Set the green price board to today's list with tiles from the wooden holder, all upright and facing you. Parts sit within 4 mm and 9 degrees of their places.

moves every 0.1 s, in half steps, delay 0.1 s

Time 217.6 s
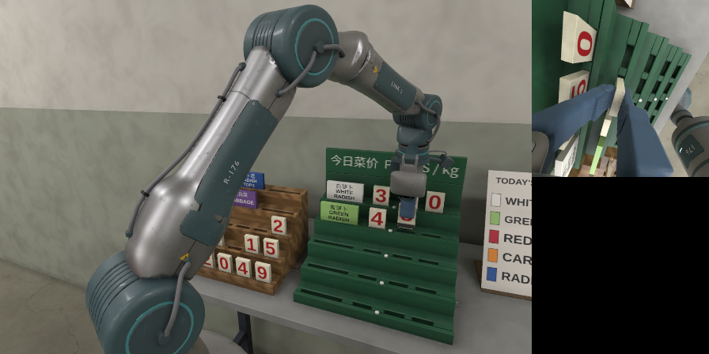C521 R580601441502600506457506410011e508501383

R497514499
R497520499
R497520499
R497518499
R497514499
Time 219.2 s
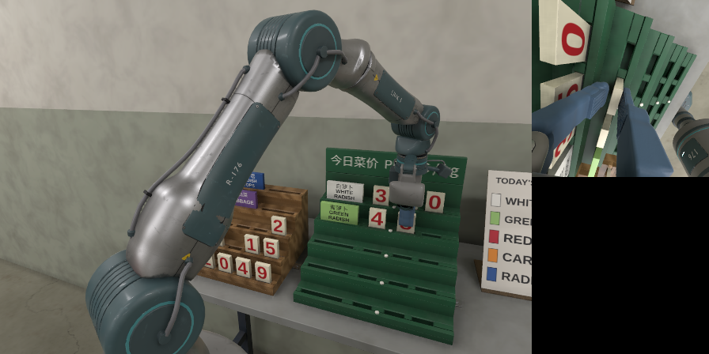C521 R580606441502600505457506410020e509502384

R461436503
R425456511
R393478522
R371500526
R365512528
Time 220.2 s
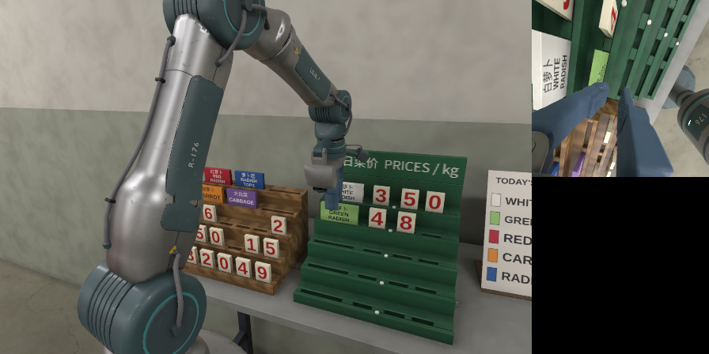C521 R532599450504600505457506410020e482487379

R362520530
R361520528
R361520528502498504500
R363520529
R364518531
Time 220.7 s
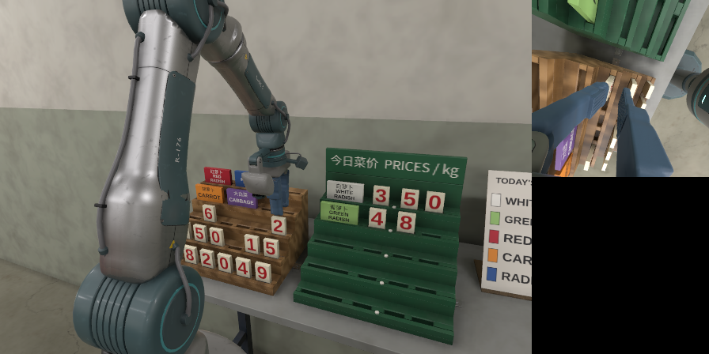C521 R495605458503600505458506410020e467484382

R361520529
R363522528
R378528526
R398534523
R432538516
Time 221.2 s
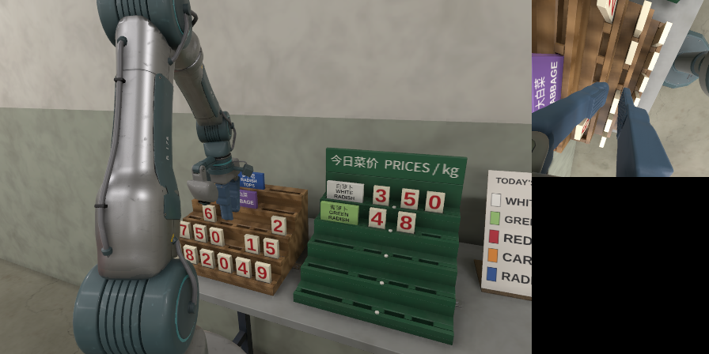C521 R465610465503600505458506410020e458486387

R465534510
R488520503
hold
hold
hold
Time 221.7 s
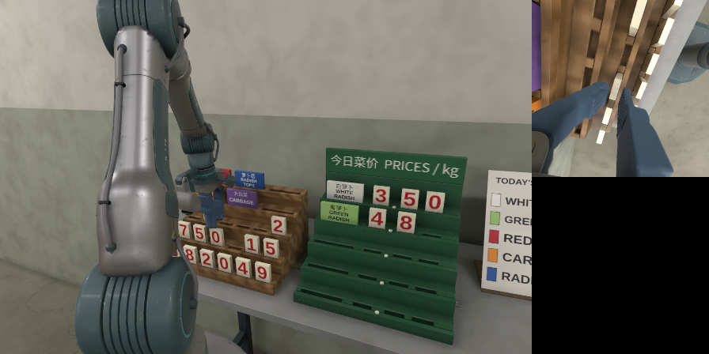C521 R455617467503600505458506410020e455489392

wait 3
R503498497
R505498496
hold
R501496497
hold
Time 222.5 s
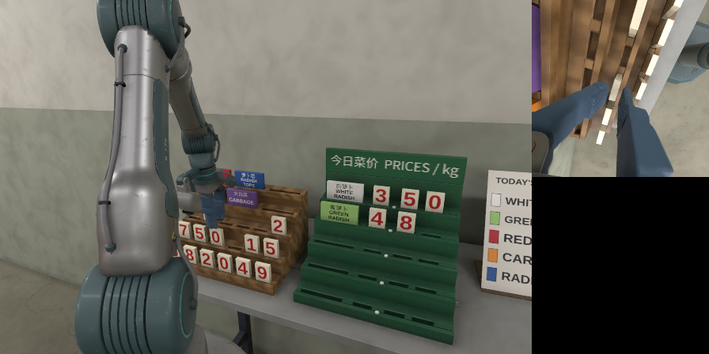C521 R455617467502600505458506410020e455489392

hold
R502512499
R502526499
R503540501
R501540502
R502532499
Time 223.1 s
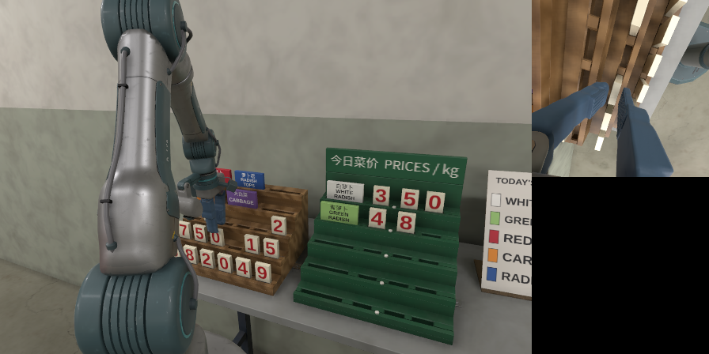C521 R455622468502600505458506410020e455491395

R501522497
R501510497
hold
hold
hold
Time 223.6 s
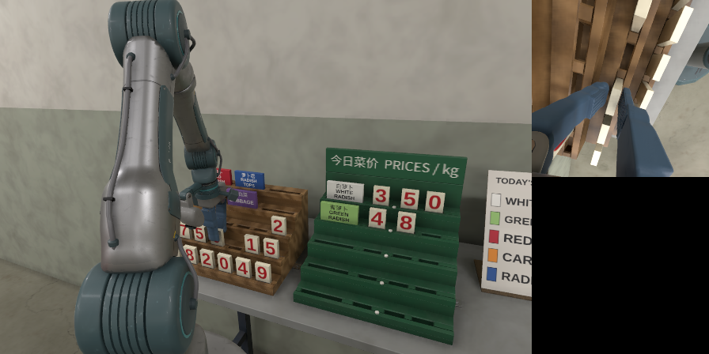C521 R456627468502600505458506410020e455493399

R501496497500502500480
hold
hold
hold
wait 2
R501484497
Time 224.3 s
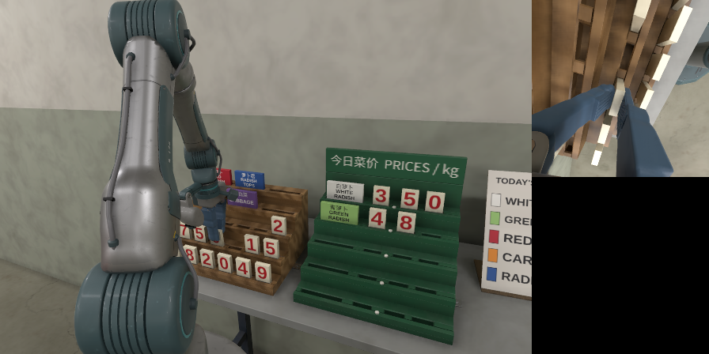C521 R456627468502600505457506410011e455493399

R500462496
R501432493
R505408491
R521404488
R549414481
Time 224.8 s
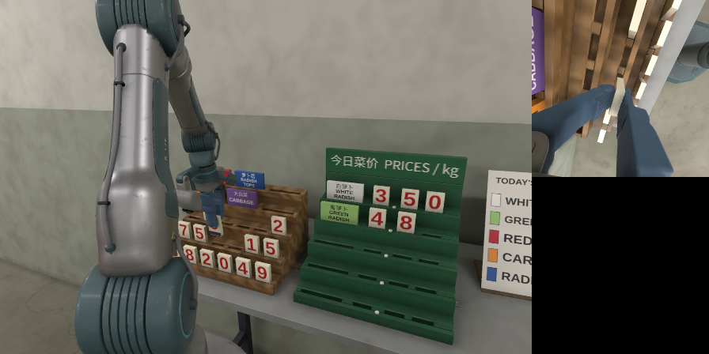C521 R456613467502600506457506410011e455488391

R581436475500500500500
R610454470
R623470466
R630476466
R631480465
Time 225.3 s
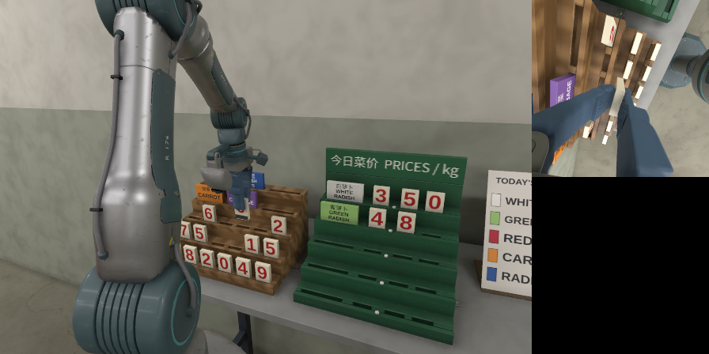C521 R483600460501600506457506410011e464483378

R632480467
R631480467
R631480467
R630480465
R631480465
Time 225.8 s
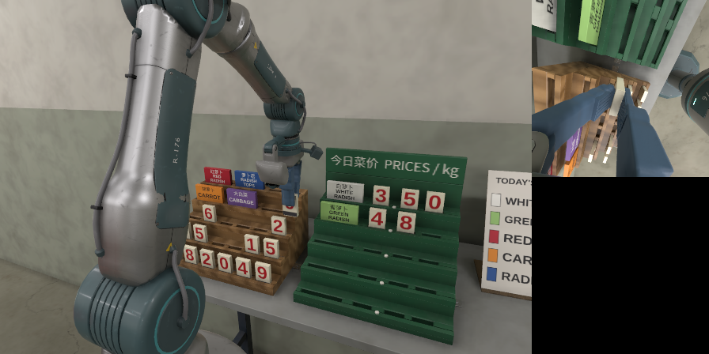C521 R512595453501600506457506410011e472483376

R631480467
R631482467
R631482467
R631480467
R631480467
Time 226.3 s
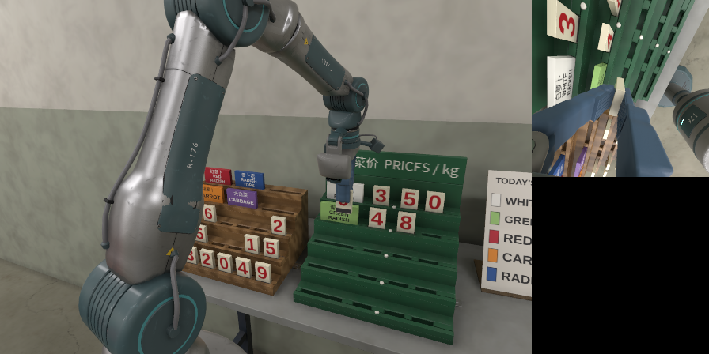C521 R545591445501600506457506410011e485486376

R629480468
R628482466
R628482466
R621494470
R605512475
